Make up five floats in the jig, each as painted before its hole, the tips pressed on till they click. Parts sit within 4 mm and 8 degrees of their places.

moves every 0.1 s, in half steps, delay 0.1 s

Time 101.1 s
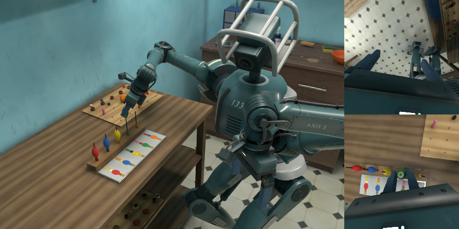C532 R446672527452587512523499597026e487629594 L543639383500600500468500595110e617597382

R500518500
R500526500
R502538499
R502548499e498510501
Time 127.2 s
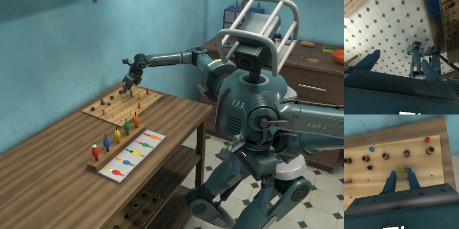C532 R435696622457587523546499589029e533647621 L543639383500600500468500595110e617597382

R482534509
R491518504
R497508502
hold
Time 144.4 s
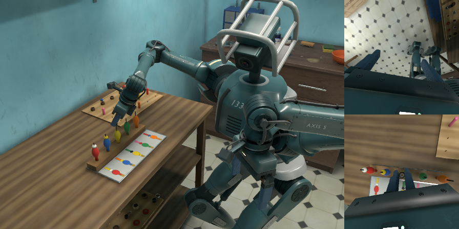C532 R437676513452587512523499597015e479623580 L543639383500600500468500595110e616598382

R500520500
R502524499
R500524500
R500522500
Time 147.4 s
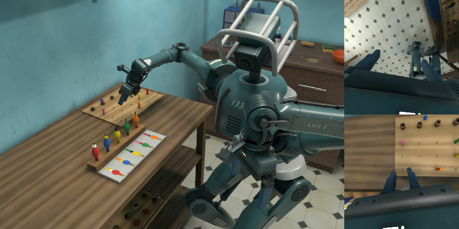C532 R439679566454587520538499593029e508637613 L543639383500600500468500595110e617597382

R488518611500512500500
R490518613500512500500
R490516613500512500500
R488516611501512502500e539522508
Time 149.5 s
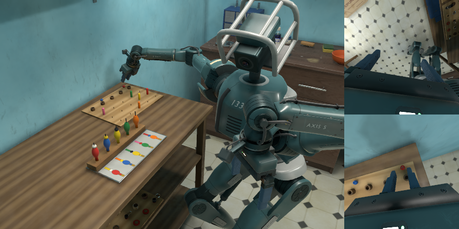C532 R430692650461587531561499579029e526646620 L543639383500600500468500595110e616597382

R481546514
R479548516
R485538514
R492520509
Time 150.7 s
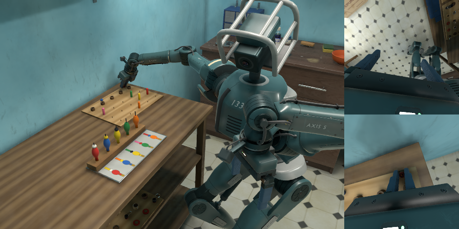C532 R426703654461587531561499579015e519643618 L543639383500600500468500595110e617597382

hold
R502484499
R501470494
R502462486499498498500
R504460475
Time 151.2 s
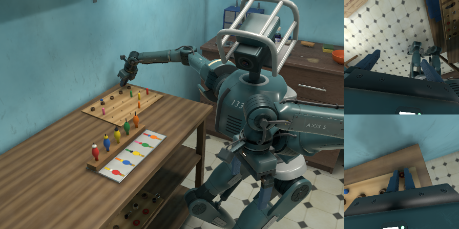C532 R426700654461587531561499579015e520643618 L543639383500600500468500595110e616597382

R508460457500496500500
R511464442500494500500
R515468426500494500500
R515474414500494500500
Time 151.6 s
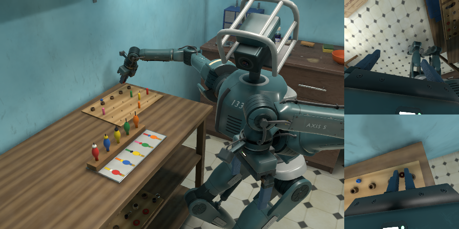C532 R428692645460587529558499581015e524645619 L543639383500600500468500595110e616597382

R518480401500492500500e517514502
R521482394499490498500e514516502
R519482388499488498500
R520484387499488498500
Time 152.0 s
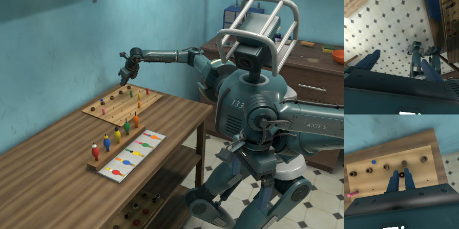C532 R432687624458587527553499584015e528647620 L543639383500600500468500595110e616597382

R522484386500488500500
R522484386500486500500
R520484387499486498500
R519484386499488498500
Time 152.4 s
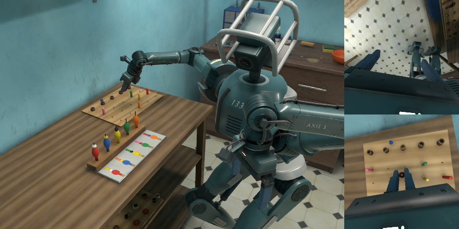C532 R436683600456586524546499589015e527646620 L543639383500600500468500595110e616597382

R519484386499488498500
R520484387499486498500
R522484389499486498500
R520482390498488501500
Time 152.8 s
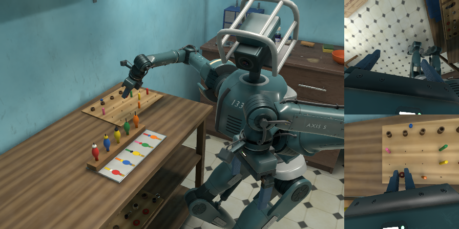C532 R441679576454587519537499593015e519642618 L543639383500600500468500595110e617597382

R520482387500490500500e435462466
R520484387499490498500e430458460
R519482388499490498500e427456450
R522486389499490498500e428454441
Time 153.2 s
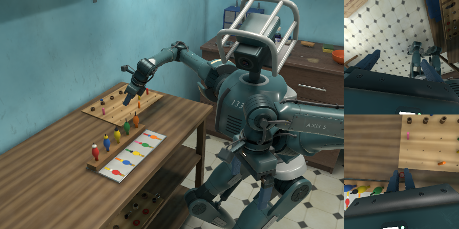C532 R445675552453587515529499596015e505634610 L543639383500600500468500595110e616597382

R519490396500492500500e432456433
R517494410500494500500e443464438
R512502436
R506508465497498500500
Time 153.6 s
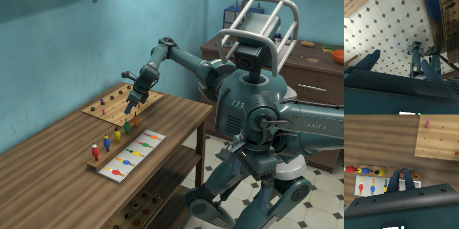C532 R449673530452587513524499597015e490625596 L543639383500600500468500595110e617597382

R502506486
R500502497500498500500
hold
hold
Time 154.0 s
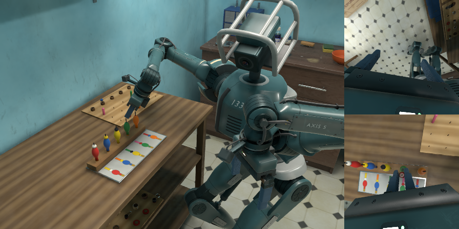C532 R450674525452587512522499597015e488624593 L543639383500600500468500595110e617597382

hold
R492500503
R484500505
R482504506
R484506505
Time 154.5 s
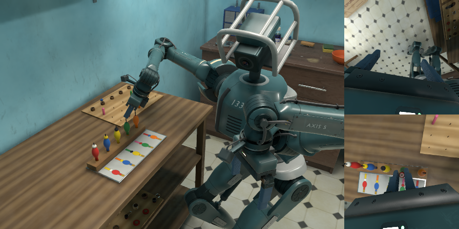C532 R449674526452587512522499597015e488624593 L543639383500600500468500595110e617597382

R488506504
R494506502
R498508501
R500512500
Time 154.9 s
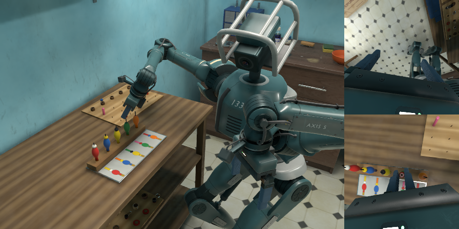C532 R446675527452587512522499597015e488625594 L543639383500600500468500595110e617597382

R500518500
R500524500
R500524500
R500522500
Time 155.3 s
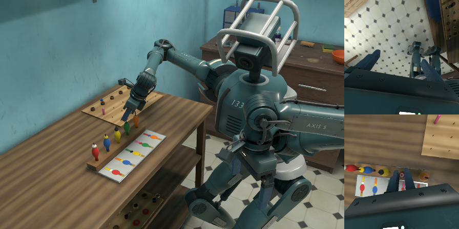C532 R446679527452587512522499597015e487627594 L543639383500600500468500595110e617597382

hold
R500504500
hold
hold
R500500500500500500514
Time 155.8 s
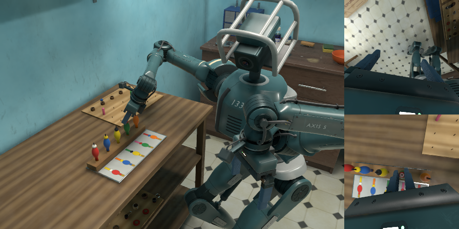C532 R446682527452587512522499597015e487628594 L543639383500600500468500595110e617597382

hold
hold
hold
hold
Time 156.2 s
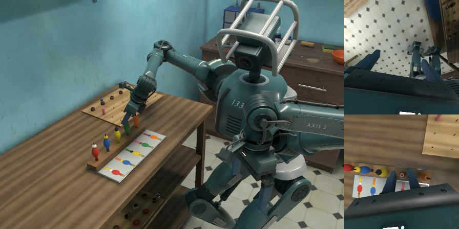C532 R446682527452587512522499597029e487628594 L543639383500600500468500595110e617597382

hold
R509488498
R515474496
R516466501
R513468508500502500500
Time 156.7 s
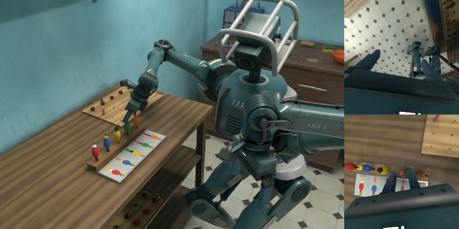C532 R448678526452587512522499597029e487627594 L543639383500600500468500595110e617597382

R504474519
R496480531500502500500
R486486545500504500500e530506533
R476494558500506500500e535510536
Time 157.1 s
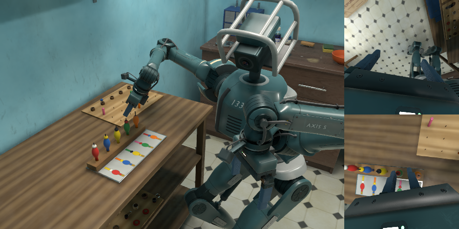C532 R448673531452587512524499597029e490626597 L543639383500600500468500595110e617597382

R466504571500506500500e539520538
R458510581500506500500
R453514590500508500500
R451518594500510500500
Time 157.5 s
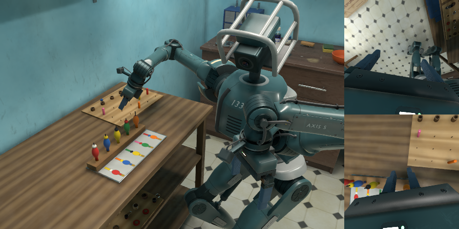C532 R441674547453587514528500596029e499630605 L543639383500600500468500595110e616598382

R449518596501512502500
R448518594501512502500
R448516594500510500500
R451516594500510500500
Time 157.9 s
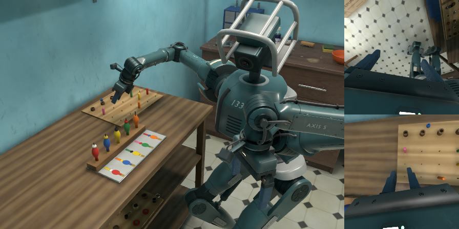C532 R430678567454587518536500593029e506636611 L543639383500600500468500595110e617598382

R449516596500512500500
R449518596501512502500
R448518594501510502500
R450518590500508500500e492494493
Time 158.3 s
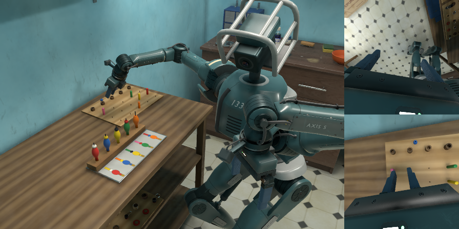C532 R419682588456587522544499590029e508638613 L543639383500600500468500595110e617598382

R454520582500508500500
R458522574501506502500
R467530560501504502500
R475530544
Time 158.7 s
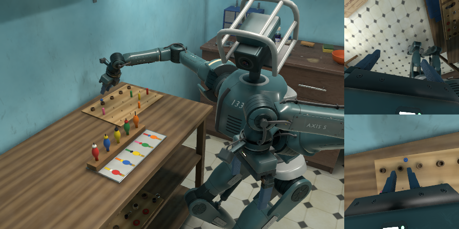C532 R409687606457587524548499588029e506637611 L543639383500600500468500595110e617597382

R485526524500502500500
R493522510
R497514502
hold
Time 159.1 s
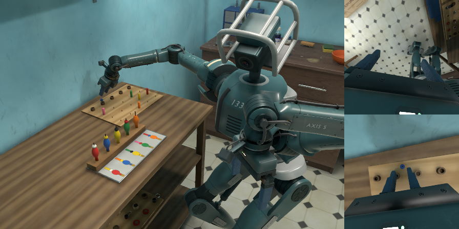C532 R407692611458587525549499587029e504638610 L543639383500600500468500595110e617597382

hold
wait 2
R494514505
R484528509
R477544512
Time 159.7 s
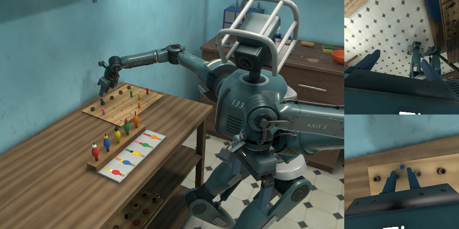C532 R406693611457587525549499587029e503638609 L543639383500600500468500595110e616597382

R474548515
R481538512
R490520507
R497506502
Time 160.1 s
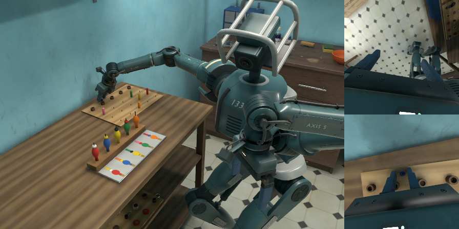C532 R401703614458587525549499587029e498640606 L543639383500600500468500595110e617597382

hold
hold
R500500500500500500470
hold
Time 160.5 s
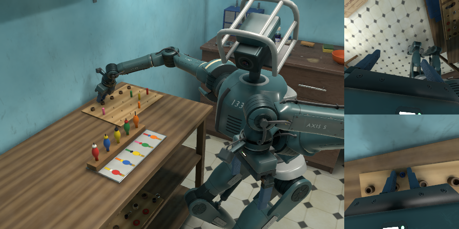C532 R401703614457587525549499587029e498640605 L543639383500600500468500595110e617597382

hold
hold
hold
hold
R502486499
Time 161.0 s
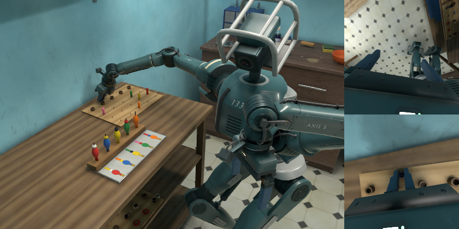C532 R401703614457587525549499587014e498640605 L543639383500600500468500595110e617597382

R503470498
R508460491
R514458482500498500500
R523458470
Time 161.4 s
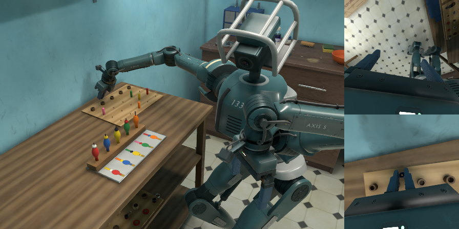C532 R402698613457587525549499587014e499639607 L543639383500600500468500595110e616597382

R532460459500496500500
R542464446500494500500
R549468436500494500500
R558470427500494500500
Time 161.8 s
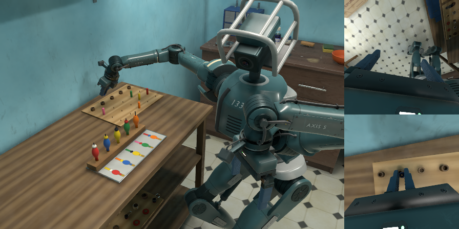C532 R408689604456587523546499589014e505638611 L543639383500600500468500595110e616597382

R563470418500492500500
R566474415499490498500
R567474412499490498500
R568472411499490498500
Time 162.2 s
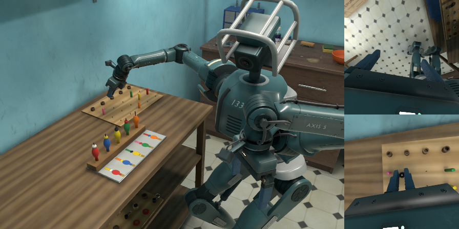C532 R421683588455587521541499591014e511639614 L543639383500600500468500595110e616597382

R567472410499490498500
R567474410499490498500
R569474408502490499500e484484489
R570474410502490499500e476476485
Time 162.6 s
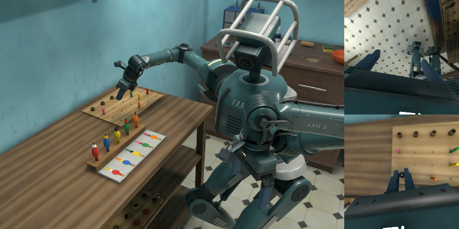C532 R438676566453587517534500594014e511638614 L543639383500600500468500595110e616597382

R568474411499492498500e470470480
R563482418498494497500
R556488425499494498500
R548498437
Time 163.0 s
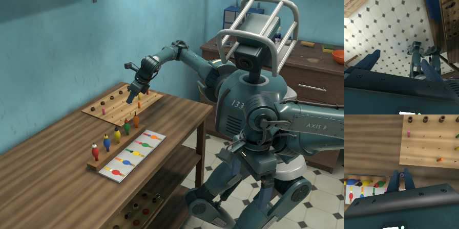C532 R452671548452587515528500596014e504632609 L543639383500600500468500595110e616598382

R537508452499496498500
R521516472
R509518486
R504512495
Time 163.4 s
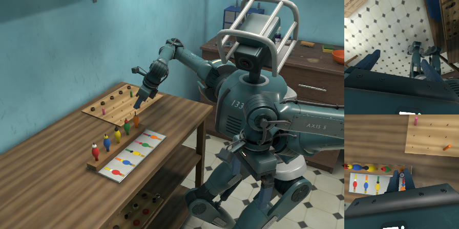C532 R458672540452587513526500597014e500630606 L543639383500600500468500595110e616598382

hold
hold
hold
hold
R491500502
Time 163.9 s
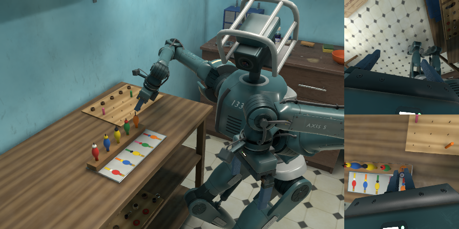C532 R459674539452587513526500597014e499630606 L543639383500600500468500595110e616598382

R482502506
R480504507
R485504506
R490504503
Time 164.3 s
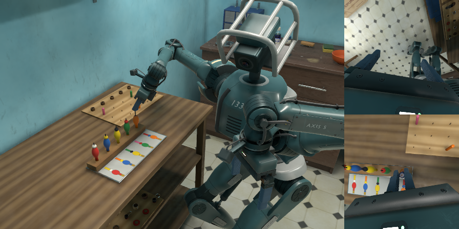C532 R456674540452587513526500597014e500630606 L543639383500600500468500595110e616598382

R494506502
R498510501
R500512500
R500518500
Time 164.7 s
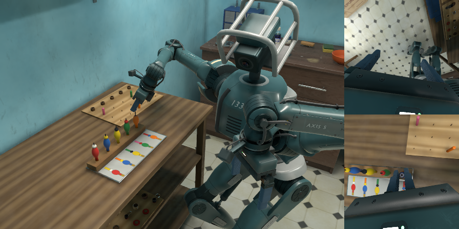C532 R455676541452587513526500597014e500631606 L543639383500600500468500595110e616598382

R500524500
R500524500
R502522499
R500512500
